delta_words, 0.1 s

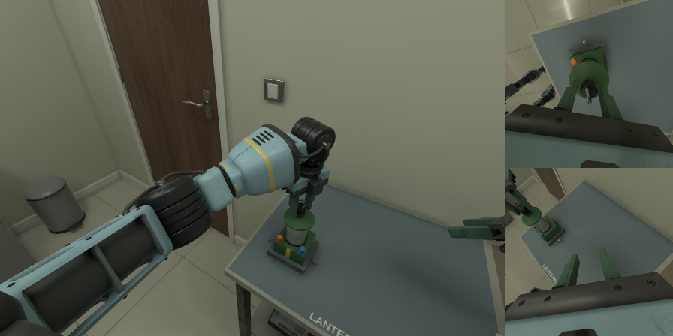R 418 365 304, -26 75 60, 92 0 40, 38. L 127 443 438, 0 100 -1, 87 1 50, 40. Base. Camera 629, 0 58 81, 100 0 0

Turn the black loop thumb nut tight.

R right 0 L right 0 ccw 27
